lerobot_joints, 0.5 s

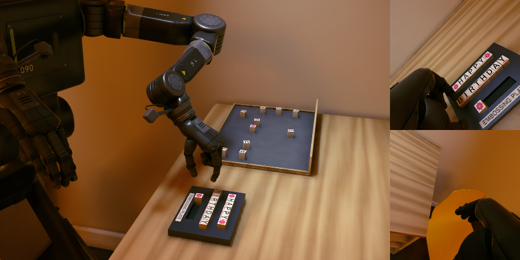R joints 81 68 -66 131 -116 86 -119, 413 -251 244, 0 0 -100, 100 0 0, 96, tips 15 -12 123, 21 106 124, 4 106 125, -13 107 122, -28 104 102. L joints 81 38 -100 114 37 -80 95, 472 130 74, 1 1 -100, -99 -17 -1, 21, tips 15 -22 124, 15 -72 126, 6 -43 73, -10 -41 64, -22 -40 57. Torso joints 308. Base. Camera 1027 -663 619, -54 74 -41, 81 59 0
{"right_j1.pos": 80.7, "right_j2.pos": 67.7, "right_j3.pos": -65.7, "right_j4.pos": 131.3, "right_j5.pos": -116.4, "right_j6.pos": 85.6, "right_j7.pos": -119.2, "right_grip.pos": 100, "right_thumb_x.pos": 15.0, "right_thumb_y.pos": -12.0, "right_thumb_z.pos": 123.1, "right_index_x.pos": 21.1, "right_index_y.pos": 105.6, "right_index_z.pos": 124.2, "right_middle_x.pos": 4.0, "right_middle_y.pos": 106.3, "right_middle_z.pos": 125.3, "right_ring_x.pos": -12.5, "right_ring_y.pos": 106.7, "right_ring_z.pos": 121.6, "right_little_x.pos": -28.1, "right_little_y.pos": 104.4, "right_little_z.pos": 102.2, "left_j1.pos": 81.0, "left_j2.pos": 38.2, "left_j3.pos": -100.0, "left_j4.pos": 113.8, "left_j5.pos": 37.1, "left_j6.pos": -79.8, "left_j7.pos": 94.6, "left_grip.pos": 22, "left_thumb_x.pos": 15.0, "left_thumb_y.pos": -21.9, "left_thumb_z.pos": 124.2, "left_index_x.pos": 15.0, "left_index_y.pos": -72.0, "left_index_z.pos": 125.5, "left_middle_x.pos": 6.3, "left_middle_y.pos": -43.3, "left_middle_z.pos": 73.0, "left_ring_x.pos": -9.9, "left_ring_y.pos": -41.1, "left_ring_z.pos": 63.7, "left_little_x.pos": -22.0, "left_little_y.pos": -39.5, "left_little_z.pos": 56.6, "t1.pos": 307.9, "forward.pos": 0.0, "left.pos": 0.0, "turn_left.pos": 0.0}

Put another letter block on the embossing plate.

{"right_j1.pos": 80.7, "right_j2.pos": 67.7, "right_j3.pos": -65.7, "right_j4.pos": 131.3, "right_j5.pos": -116.3, "right_j6.pos": 85.6, "right_j7.pos": -119.2, "right_grip.pos": 100, "right_thumb_x.pos": 14.9, "right_thumb_y.pos": -12.0, "right_thumb_z.pos": 123.1, "right_index_x.pos": 21.1, "right_index_y.pos": 105.6, "right_index_z.pos": 124.3, "right_middle_x.pos": 3.9, "right_middle_y.pos": 106.3, "right_middle_z.pos": 125.3, "right_ring_x.pos": -12.6, "right_ring_y.pos": 106.7, "right_ring_z.pos": 121.6, "right_little_x.pos": -28.2, "right_little_y.pos": 104.3, "right_little_z.pos": 102.2, "left_j1.pos": 84.9, "left_j2.pos": 55.5, "left_j3.pos": -104.2, "left_j4.pos": 117.0, "left_j5.pos": 42.0, "left_j6.pos": -55.0, "left_j7.pos": 66.8, "left_grip.pos": 21, "left_thumb_x.pos": 15.1, "left_thumb_y.pos": -22.0, "left_thumb_z.pos": 124.2, "left_index_x.pos": 14.6, "left_index_y.pos": -72.2, "left_index_z.pos": 125.4, "left_middle_x.pos": 6.1, "left_middle_y.pos": -43.2, "left_middle_z.pos": 74.5, "left_ring_x.pos": -9.9, "left_ring_y.pos": -40.1, "left_ring_z.pos": 65.8, "left_little_x.pos": -21.1, "left_little_y.pos": -39.6, "left_little_z.pos": 58.9, "t1.pos": 307.6, "forward.pos": 0.1, "left.pos": -0.2, "turn_left.pos": 0.0}
